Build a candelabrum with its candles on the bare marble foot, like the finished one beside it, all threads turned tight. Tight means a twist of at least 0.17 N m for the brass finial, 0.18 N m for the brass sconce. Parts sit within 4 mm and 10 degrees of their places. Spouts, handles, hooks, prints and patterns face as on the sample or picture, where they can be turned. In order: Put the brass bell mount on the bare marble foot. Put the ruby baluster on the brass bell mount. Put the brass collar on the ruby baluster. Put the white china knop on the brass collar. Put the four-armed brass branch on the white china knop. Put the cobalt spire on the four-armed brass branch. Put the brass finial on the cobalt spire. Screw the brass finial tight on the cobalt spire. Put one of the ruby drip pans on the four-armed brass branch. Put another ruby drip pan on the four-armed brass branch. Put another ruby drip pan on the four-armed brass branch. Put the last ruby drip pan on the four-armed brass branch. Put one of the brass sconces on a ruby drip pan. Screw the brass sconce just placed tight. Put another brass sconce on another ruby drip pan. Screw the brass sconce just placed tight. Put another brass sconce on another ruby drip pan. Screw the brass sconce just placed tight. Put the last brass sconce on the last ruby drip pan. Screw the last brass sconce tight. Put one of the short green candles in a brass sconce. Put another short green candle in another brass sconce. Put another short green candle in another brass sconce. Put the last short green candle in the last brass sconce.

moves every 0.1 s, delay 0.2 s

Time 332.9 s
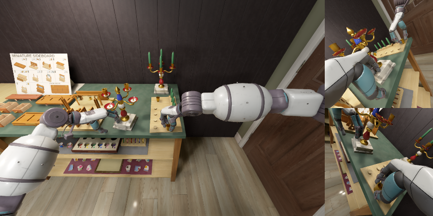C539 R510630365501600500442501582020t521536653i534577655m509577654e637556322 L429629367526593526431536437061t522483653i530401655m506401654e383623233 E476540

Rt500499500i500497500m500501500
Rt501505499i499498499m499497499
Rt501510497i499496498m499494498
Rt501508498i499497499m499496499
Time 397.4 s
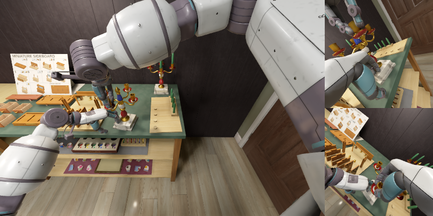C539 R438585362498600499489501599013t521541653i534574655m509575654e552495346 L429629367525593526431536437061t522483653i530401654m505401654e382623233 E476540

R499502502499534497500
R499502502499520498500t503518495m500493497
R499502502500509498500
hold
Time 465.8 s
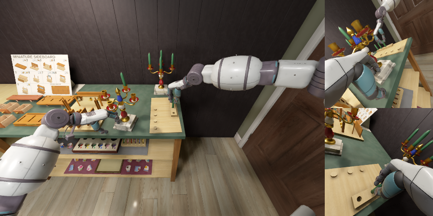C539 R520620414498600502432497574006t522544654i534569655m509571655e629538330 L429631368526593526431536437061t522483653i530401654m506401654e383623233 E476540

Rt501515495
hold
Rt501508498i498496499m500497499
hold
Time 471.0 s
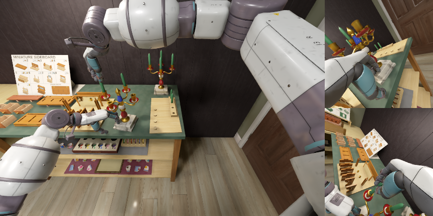C539 R424566386496600503433495574000t522549653i534570654m508569654e559508350 L428631368525593526431536437061t522483653i530401654m506401654e383623234 E476540

R499514503
R500515503t501511496i498492497
R500514503
R500513503e499500500
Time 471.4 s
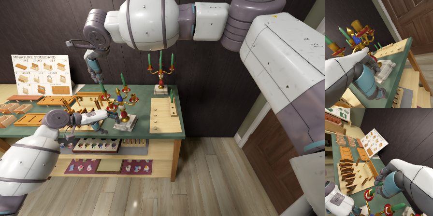C539 R424568386496600503433495574000t522551652i535570655m508570654e559509351 L428631368525593526431536437061t522483653i530401654m506401655e383623234 E476540

R499514502e498500500
Re498503501
hold
R499509503
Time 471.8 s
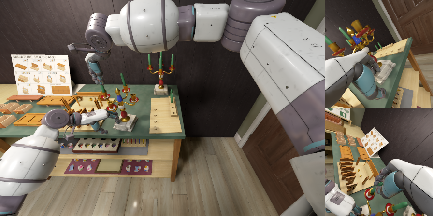C539 R425570386496600503433495574000t522551652i535570654m508570654e559509351 L428631368525593526431536437061t522483653i530401654m506401655e383623234 E476540

Lm501510500
hold
R499507503
R499504503
R499501503t501510497i498493498
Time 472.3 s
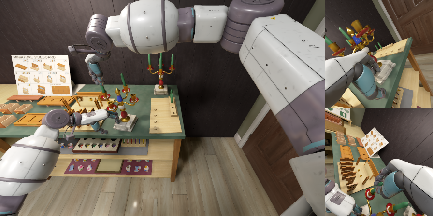C539 R424571386496600503433495574000t522551652i535569654m508570654e559510351 L428631368525593526431536437061t522483653i530401654m506401655e383623234 E476540

R499501503t501503498i498498499m500499499
Rt500492500i499505499m501506500
Rt500486501i500509500m501509501
Rt500486502i500509500m501509501
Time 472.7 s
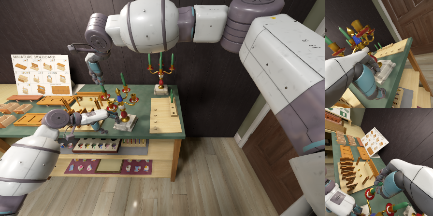C539 R425571385496600502433496574000t522550652i534570655m508570654e559509350 L428631368526593526431536437061t522483653i530401654m506401654e383623233 E476540

Rt500491501i499508501m501509502
Rt500497500i499504500m501507501
Ri499500500m500501500 Lm500509500
hold
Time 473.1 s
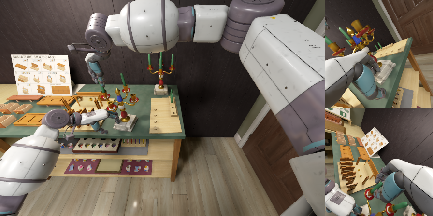C539 R425571385496600502433496574023t522537653i534580655m509580655e559509350 L428631368526593526431536437061t522483653i530401654m506401654e383623233 E476540

Ri500498500m499497499
R499500502m500498500
R499493502m500499500
R499489502
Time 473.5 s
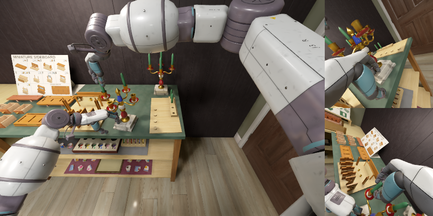C539 R425571385496600502433496574022t522537653i533579655m509580654e559509350 L429631368526593526431536437061t522483653i530401654m506401654e383623233 E476540

R499492502
hold
Lm501509501
hold
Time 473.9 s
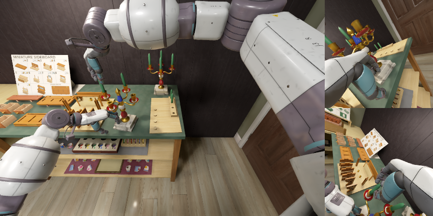C539 R425567385496600502433496574022t522537653i534579655m509579655e559508350 L429631368526593526431536437061t522483653i530401654m506401654e383623233 E476540

hold
R507499509e505497499
R517495518e515496498
R533489523e530497497 Lm500510501
R545486520e540499496
R552485511e548498493
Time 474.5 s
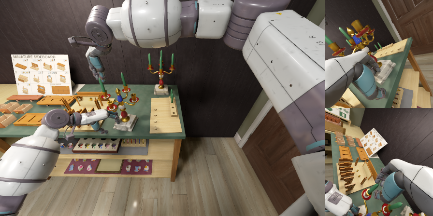C539 R428565388497600502433496574022t522537653i534579655m509579655e562507350 L429631368526593526431536437061t522483653i530401654m506401654e383623233 E476540

R555487501e552498490
R555494499e554501488
R556501505500500499500
R555511515
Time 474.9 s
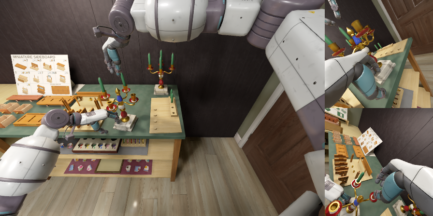C539 R447559392496600502433496574022t522537653i534579655m509579655e580506347 L428631368526593526431536437061t522483653i530401654m506402655e383623233 E476540

R553516523e541515489
R550520528e536515489 Lm501509500
R547521530499500499500e532517490
R545523532e528518491
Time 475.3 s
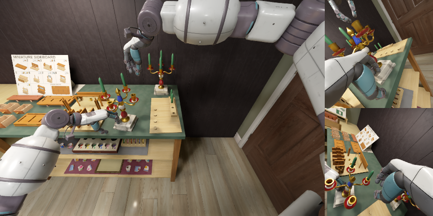C539 R470561396496600503433495574022t522537653i534579655m509579655e600511342 L428631368526593526431536437061t522483653i530401654m506401655e383623233 E476540

R545524534e525517491
R544525534500500499500e522514491
R544526534 Lm500509500
R543524534
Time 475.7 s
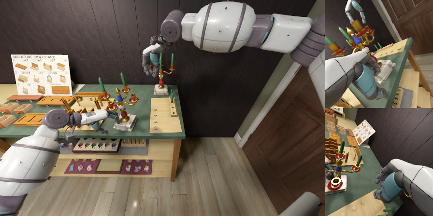C539 R489569408497600502433496574022t522537653i534579655m509579655e612518338 L428631368526593526431536437061t522483653i530401654m506401655e383623233 E476540

R543527534
R541531532e513514494
R536537529e510514496
R526545521e506515498
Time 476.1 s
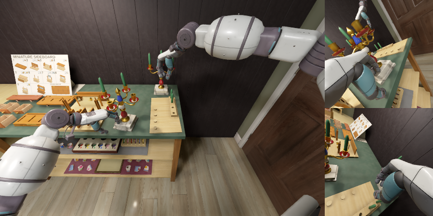C539 R507579421498600502433497574022t522537653i534579655m509579655e620524335 L429631368526593526431536437061t522483653i530401654m506401654e383623233 E476540

R515552513e504517499
R506550506e501515501
R502541504
R500526502 Lm501508500
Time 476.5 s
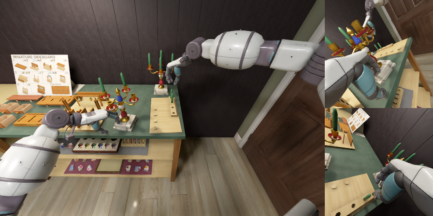C539 R518596429498600502433497574022t522537653i534579655m509579655e622531334 L429631368526593526431536437061t522483653i530401654m505401654e383623233 E476540

R499511502
R499504501
hold
Lm501509501
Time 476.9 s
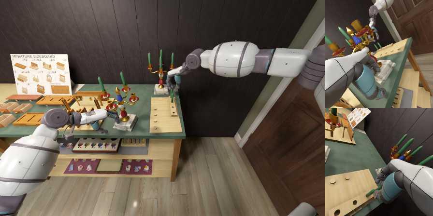C539 R520606429498600502433497574022t522537653i534579655m509579655e622533334 L429630367526593526431536437061t522483653i530401654m506401654e383623233 E476540

R499505502
R499513501
R499522501 Lm500509501
R499527501
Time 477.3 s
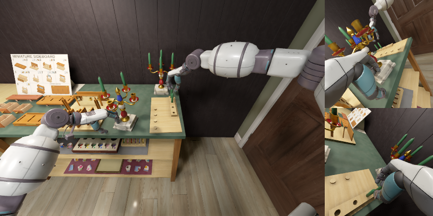C539 R519606429498600502433497574022t522537653i534579655m509579655e622534334 L429630367525593526431536437061t522483653i530401654m506401654e383623233 E476540

R499528502e497505502
R499525502
R499518501
R499511501
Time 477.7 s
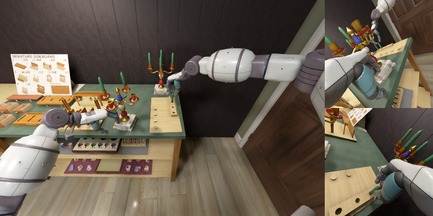C539 R519615429498600502433497574022t522537653i534579655m509579655e622537335 L429630367525593526431536437061t522483653i530401654m506401654e383623233 E476540

hold
hold
Rt500501500i500498500m500497500
Rt500504500i500495500m500495500
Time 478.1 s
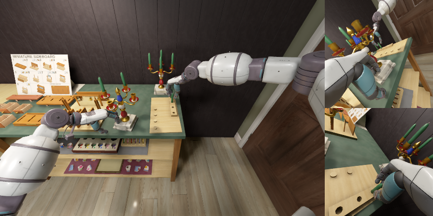C539 R519620429498600502433497574022t522537653i534579655m509579655e621538336 L429630367526593526431536437061t522483653i530401654m506401654e383623233 E476540

Rm500495500
Ri500495500m500495500 Lm500510501
Rt499503500i500495500m500495500
Rt499503500i500495500m500495500
Rt500503500i500495500m500495500
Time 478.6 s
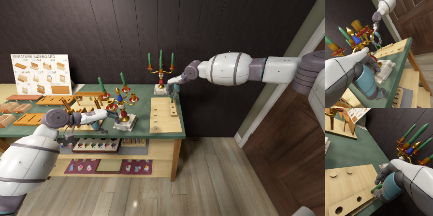C539 R519620429498600502433497574013t522540653i534574655m509574655e621538336 L429630367526593526431536437061t522483653i530401654m506401654e383623233 E476540

Rt500504500i500495500m500494500
Rt500501500i500499500m500499500
Rt501507498i499497498m499498498
Rt501513496i499495498m499495497
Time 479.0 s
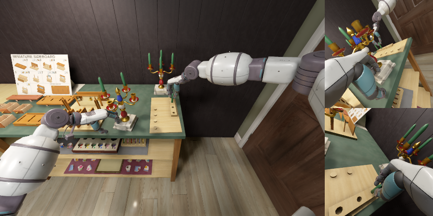C539 R519620429498600502433497574006t521542653i534569655m509568655e621538336 L429630367526593526431536437061t522483653i530401654m506401655e383623233 E476540

Rt502515495i498493497m499493496
Rt501510497i499494498m500495498 Lm501509500
hold
hold
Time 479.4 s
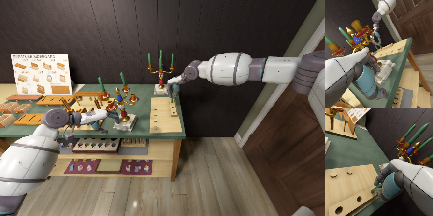C539 R519620429498600502433497574003t521544653i534569655m509568654e621538336 L429630367526593526431536437061t522483653i530401654m506401655e383623233 E476540

hold
R499492501
R499480501
R499464502t501510497i498494498m500495498
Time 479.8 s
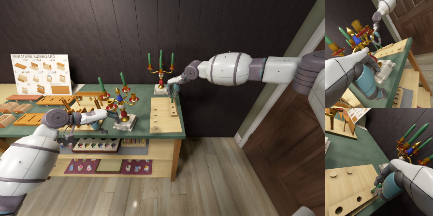C539 R519620429498600502433497574003t521544653i534568655m509568654e621538336 L429630367526593526431536437061t522483653i530401654m506401654e383623233 E476540

R498455502t501511497e503484497
R497447501i498493497m499494497e501480498
R494444499499500499500t501512496e501478498
R488446493499501499500
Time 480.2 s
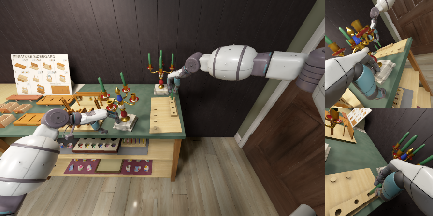C539 R519607429497600502433496574003t521544653i534569655m509568655e622534334 L429631367526593526431536437061t522483653i530401654m506401654e383623233 E476540

R479452485499502499500t502513496m500494497
R470458477500504500500t502513496i498492498
R464466471500506500500e492480502
R461471466500508500500e488479504
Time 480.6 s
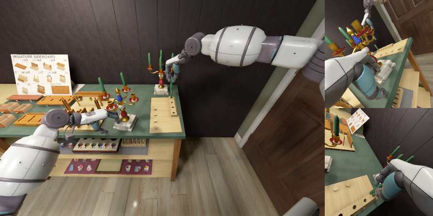C539 R515585425498600502434497575003t521545653i534568654m509567654e622527334 L428631367526593526431536437061t522483653i530401654m506401654e383623233 E476540

R460473465499508499500e486480505 Lm500509501
R461475464499508499500e483480506
R460474465499508500500e479478507
R461475465500508500500e477477507
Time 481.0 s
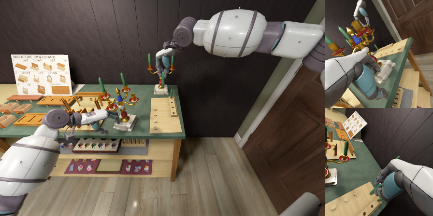C539 R500572412498600503442497581003t521544653i533568655m509567654e618520335 L429631368526593526431536437061t522483653i530401654m506401654e383623233 E476540

R460477464500508500500e474479508
R458481463499506500500e470479509
R457489462499505499500e466481510
R459497464e468484509
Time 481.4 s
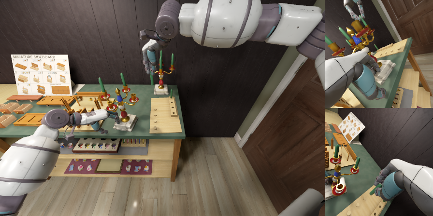C539 R485561397498600503452496588003t521544653i533568655m509567654e609511338 L429631368526593526431536437061t522483653i530401654m506401654e383623233 E476540

R462506467e470490509
R472513477e478495507
R482517487
R492513496
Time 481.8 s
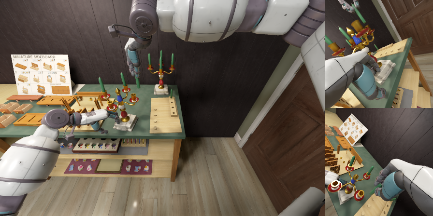C539 R469558381499600503456497590003t521544653i533568655m509567654e597504342 L429631368526593526431536437061t522483653i530401654m506401655e383623233 E476540

R497507500
hold
hold
hold
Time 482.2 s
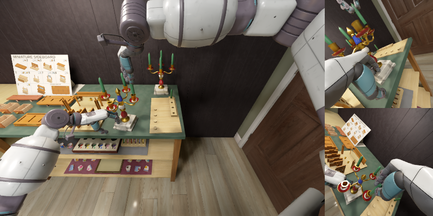C539 R464563377499600503456497590003t521544653i533568655m509567654e593504343 L429631368526593526431536437061t522483653i530401654m506401655e383623233 E476540

Lm501509500
R499501503
hold
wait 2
R499503502501500501500
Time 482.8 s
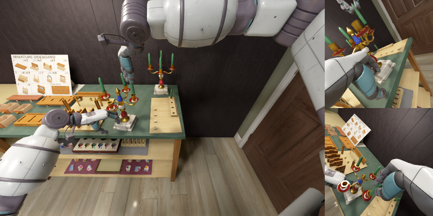C539 R464563377499600503456497590003t521544653i533568655m509567654e593505343 L428631368526593526431536437061t522483653i530401654m506401654e383623233 E476540

R500505501502500504500
R501507500503500505500
R501507500502500504500
R500507501
R498506502
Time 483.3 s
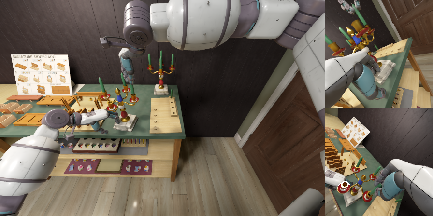C539 R465564377495600505456493589003t521545653i533568655m509567654e595506343 L429631368526593526431536437061t522483653i530401654m506401654e383623233 E476540

R498506502
R499506502
R500507502 Lm500509501
R499510502
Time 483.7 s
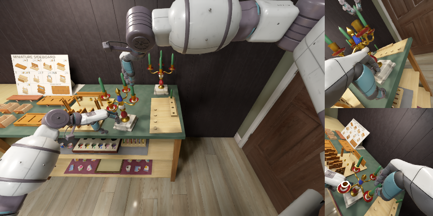C539 R465566377494600506456492589003t521544653i533568655m509567654e596508343 L429631368526593526431536437061t522483653i530401654m506401654e383623233 E476540

R499511502
R499512503
R499513503
R499513503
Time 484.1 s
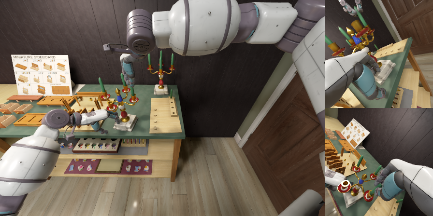C539 R465567377493600507456491589003t521545653i533568655m509567654e596509343 L428631368525593526431536437061t522483653i530401654m505401654e383623234 E476540

R499512502e498502501
R499512502e499499500
R499512503e498502501
Re499503501
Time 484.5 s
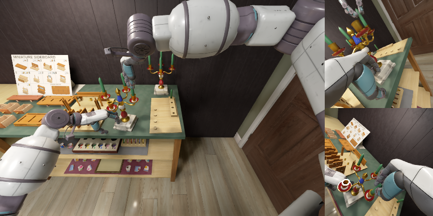C539 R465569377493600507456491589003t521545653i533568655m509567654e596510344 L428631368526593526431536437061t522483653i530401654m505401654e383623234 E476540

R499508503
hold
Lm501509500
Ri498491496m499494498
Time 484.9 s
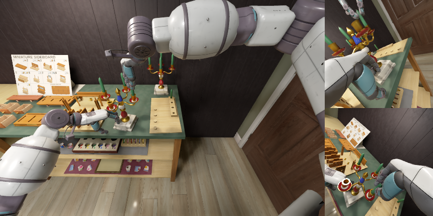C539 R464570377493600507456491589002t521545652i533568655m509567654e596509344 L428631368525593526431536437061t522483653i530401654m506401654e383623234 E476540

R499507502
R499503502
R500501503t501507498i499495499m500497499
Rt500501500i500499500m500500499 Lm501509501
Rt500499500i500501500m500501500
R499502502
Rt500499500i500501500m500501500
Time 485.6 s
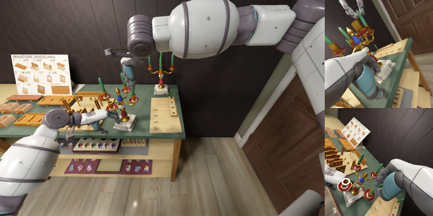C539 R465570377494600506456492589005t521543653i534569655m509568654e596509343 L429631368526593526431536437061t522483653i530401654m506401654e383623233 E476540

Rt500499500m500501500
Rt500495500i499504500m500505500
Rt501491500i500512500m501512500
Rt501493500i500511499
Rt501497500i500506499m500506500
Rt500501500i500500499
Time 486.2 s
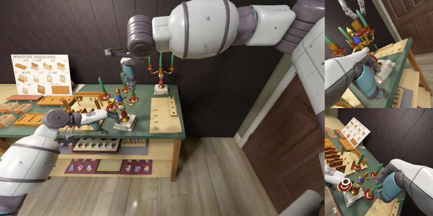C539 R465570377494600506456492589020t521537653i533577655m509577654e596509343 L428631368526593526431536437061t522483653i530401654m506401654e383623233 E476540

Ri500498500m500499500 Lm500510500
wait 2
R499498502
R499492502
R499489502 Lm501509501
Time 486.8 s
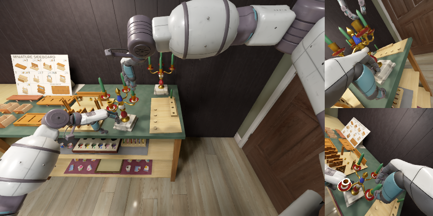C539 R465570377494600506456492589022t521536653i533579654m509580654e596509343 L429631368526593526431536437061t522483653i530401654m506401654e383623233 E476540

R499493502
hold
hold
hold
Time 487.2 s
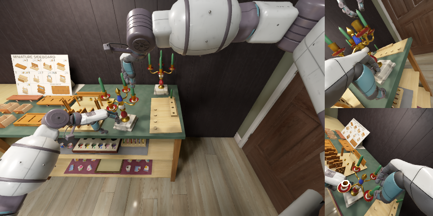C539 R465566377494600506456492589022t521536653i533579654m509579654e596508343 L429631368526593526431536437061t522483653i530401654m506401654e383623233 E476540

R508499513
R517496526e515500494
R527497538499501500500
R533500544499502500500
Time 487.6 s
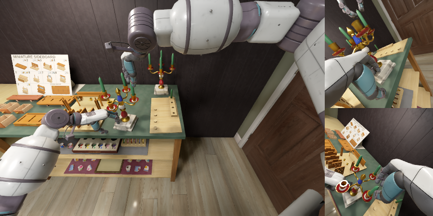C539 R467565379494600506456492589022t521536653i533579654m509579654e597508343 L429631368526593526431536437061t522483653i530401654m506401655e383623233 E476540

R535507547499502499500e522513494 Lm500510500
R535512548500503499500e519510494
R534516548500503499500e515509495
R534518547499503499500
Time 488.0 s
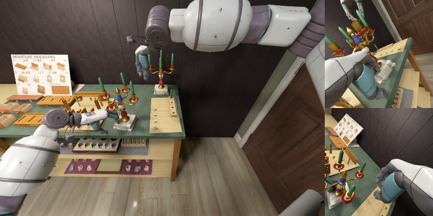C539 R480566396495600505458493590022t521536653i533579654m509579654e605511340 L428631368526593526431536437061t522483653i530401654m506401654e383623233 E476540

R534520546499503499500
R533520546499504499500
R533519547500504498500e504509500
R534519547500503498500e503507500
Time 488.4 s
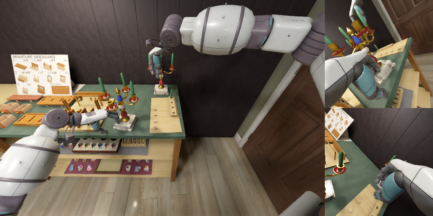C539 R494572414496600504462495592022t521536653i533579654m509579654e611516338 L429631368526593526431536437061t522483653i530401654m506401654e383623233 E476540

R533520546500503499500e503508500
R533523544499503499500e500510502
R531530541499503499500
R527537535500502499500
